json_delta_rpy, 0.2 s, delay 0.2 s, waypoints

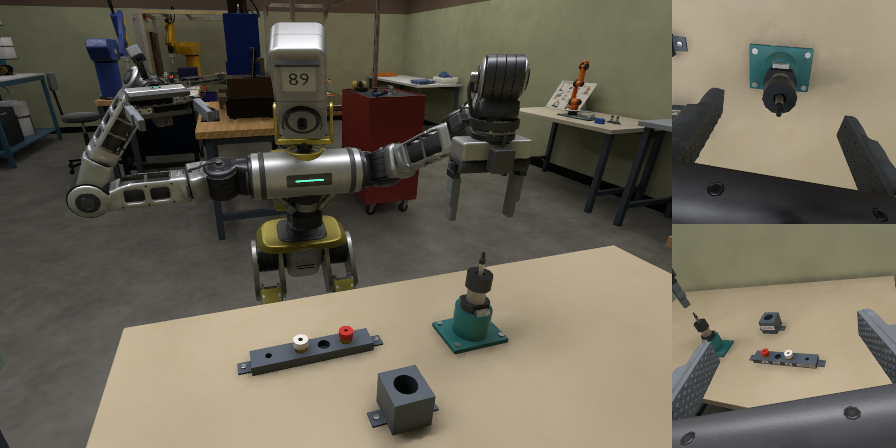R 283 -269 366, 88 41 -22, 42 -91 -3, 110. L 524 224 236, 0 1 -100, 9 100 1, 90. Base. Camera 1049 -140 484, -89 20 -42, 22 98 0

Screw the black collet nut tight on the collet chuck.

{"done": true}
